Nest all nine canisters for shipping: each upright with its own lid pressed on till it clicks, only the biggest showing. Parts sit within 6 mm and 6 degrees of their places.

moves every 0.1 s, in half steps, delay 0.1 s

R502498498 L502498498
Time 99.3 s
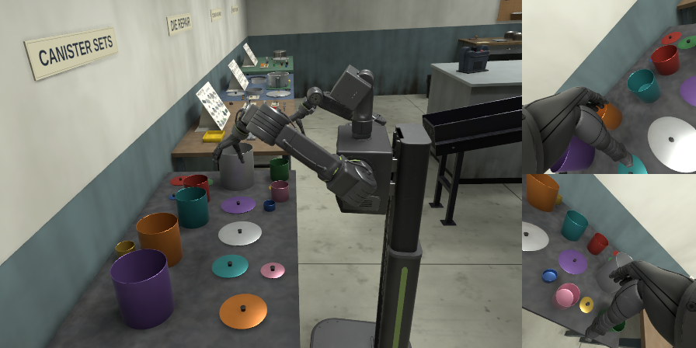C525 R528649679500600500402500520080t513490603i518589604m503590605r489590602l476588586e617639671 L460640588500600500598500480081t513510603i518411604m503410605r489410602l476412586e497583509

R502494498 L502494498
R502482498e500484500 L502484498e500486502
R502466498e500468500 L502466498e500468502
R502448498e498452500 L502448498e500452502
R501434496e496444503 L503434495e500444500
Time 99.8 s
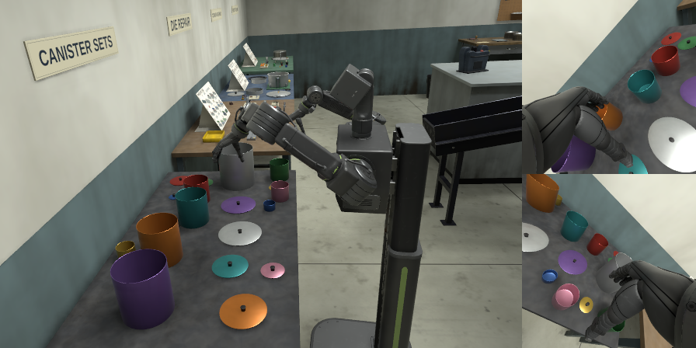C525 R528647679500600500402500520080t513490603i518589604m503590605r489590602l476588586e617637672 L460638588500600500598500480081t513510603i518411604m503410605r489410602l476412586e498581509

R501432496e496440503 L503432495e500442500
R502436498e498440502 L501436496e500442502
R502438498e500442500 L502440498e500444502
R502442498e500444500 L502444498e500446502
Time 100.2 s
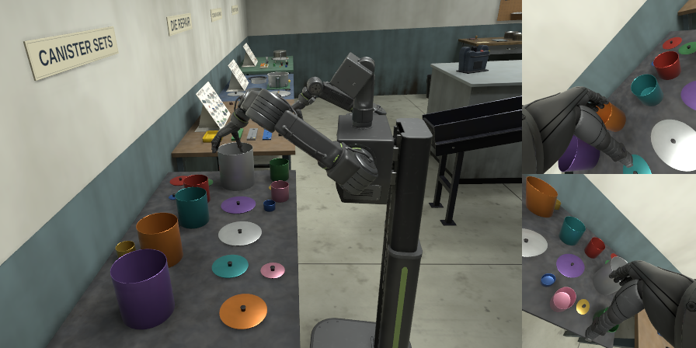C525 R527637679500600500402500520080t513490603i518589604m503590605r489590602l476588586e616628672 L460628588500600500598500480081t513510603i518411604m503410605r489410602l476412586e498572509

R502444498e500446500 L502446498e498448502
R504444497e500446500 L502444498e498446502
R504444497e500444500 L502444498e498444502
R501446496e502444500 L502446498e498444502
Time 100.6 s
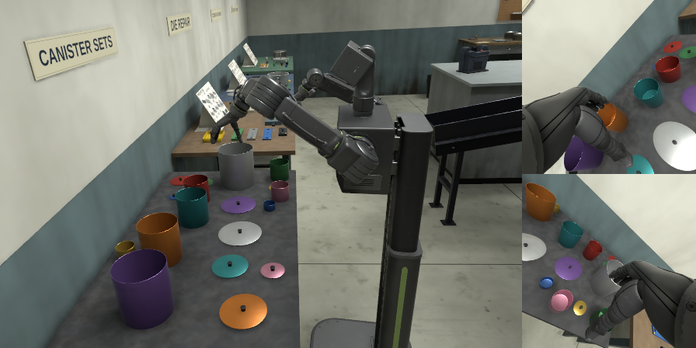C525 R527628679500600500402500520080t513490603i518589604m503590605r489590602l476588586e616619672 L460619588500600500598500479081t513510603i518411604m503410605r489410602l476412586e498563509

R501456496e504446497 L502456498e499448504
R502472498e504462497 L501472496e498466502
R502486498
hold
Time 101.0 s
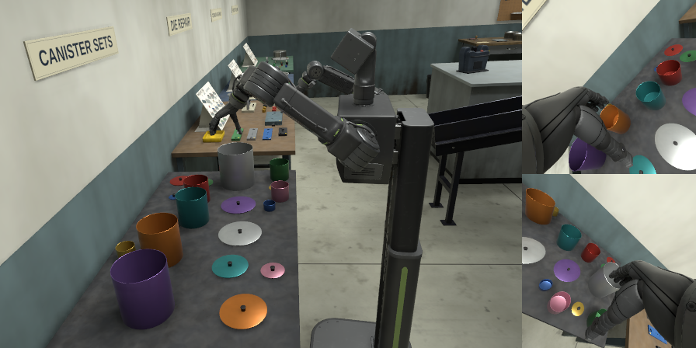C525 R528620679500600500402500520080t513490603i518589604m503590605r489590602l476588586e617610671 L460612588500600500598500479081t513510603i518411604m503410605r489410602l476412586e497555509

hold
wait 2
L504498497
R501500496
R499504496498498500500
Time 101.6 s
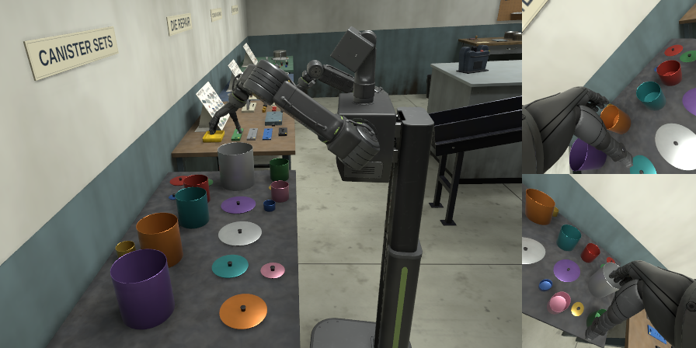C525 R527620679500600500402500520080t513490603i518589604m503590605r489590602l476588586e617610671 L460611588500600500598500480081t513510603i518411604m503410605r489410602l476412586e497554509

R497510494496494503500e494512501
R493516493492492503500e490520501
R489522492490488503500e488528502
R484530488488486504500e484528502
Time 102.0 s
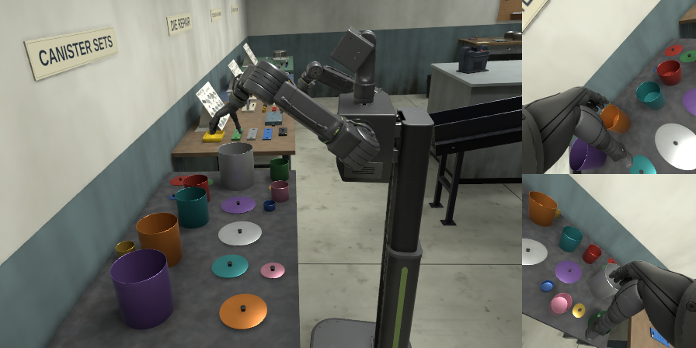C525 R527622679500600498402500518080t513490603i518589604m503590605r489590602l476588586e616611671 L460611588500600500598500480081t513510603i518411604m503410605r489410602l476412586e497554509

R477536483487482506500e482538501
R470542478485478508500e478542501
R464544473485476510500e472544502
R459548466483472511500e466546503
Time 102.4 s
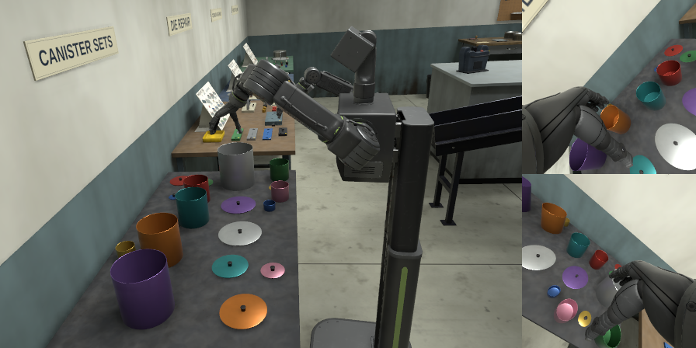C525 R523627677497600491400498509080t513490603i518589604m503590605r489590602l476588586e614617672 L460611588500600500598500480081t513510603i518411604m503410605r489410602l476412586e497554509

R451550457484468513500e458552502
R442550448482464513500e450552503
R434550439482462517500e442552503
R427546430484458516500e434550504
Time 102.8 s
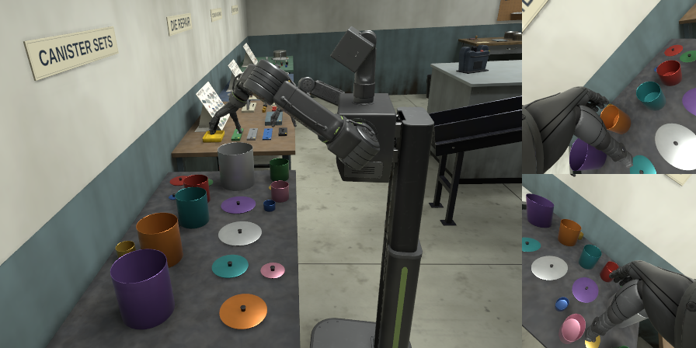C525 R515635670494598481401492492080t513490603i518589604m503590605r489590602l476588586e608625672 L460611588500600500598500480081t513510603i518411604m503410605r489410602l476412586e497554509

R421544419485456520500e426548503
R418538409487454520500e417544502
R417534401489452522500e413536501
R416528395493450523500
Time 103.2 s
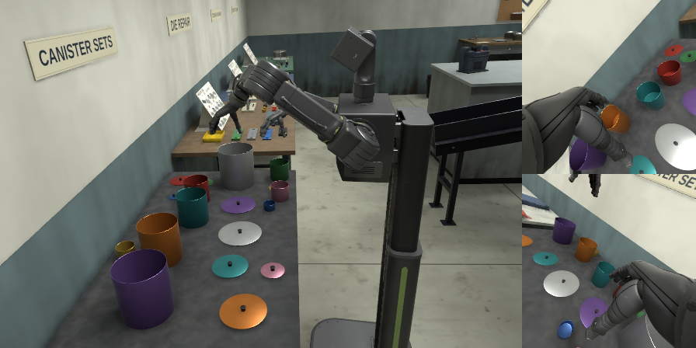C525 R503643658491595470406482470080t513490603i518589604m503590605r489590602l476588586e596632673 L460611588500600500598500480081t513510603i518411604m503410605r489410602l476412586e497554509

R417524391497450523500e403518500
R421520390500450524500e401508501
R427516391504452524500e401496501
R434516395507452523500e403484500
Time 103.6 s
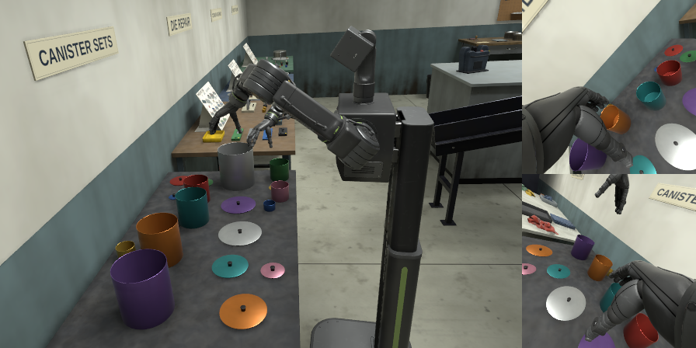C525 R489648642490593465421471446080t513490603i518589604m503590605r489590602l476588586e581635673 L460611588500600500598500480081t513510603i518411604m503410605r489410602l476412586e497554509

R441514402513454520500e405474500
R446514411517456520500e411464501
R453516426519460519500e415456500
R459516439521464519500e425448501
